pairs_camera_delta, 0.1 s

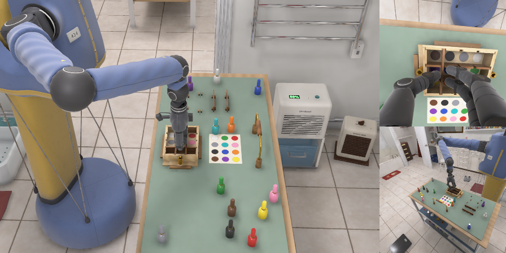R -36 65 1810, 2 72 69, 3 -69 72, 10, tips 0 -16 176, 15 17 178, -15 16 178. Base. Camera 1309, 0 -75 -66

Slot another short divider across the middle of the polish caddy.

position x=+1 y=-5 z=-5 grip=+6 thumb thumb_x=+0 thumb_y=-5 thumb_z=+1 index index_x=+0 index_y=+4 index_z=+0 middle middle_x=+0 middle_y=+4 middle_z=+0 | base forward=+0 left=+0 turn_left=+0.0
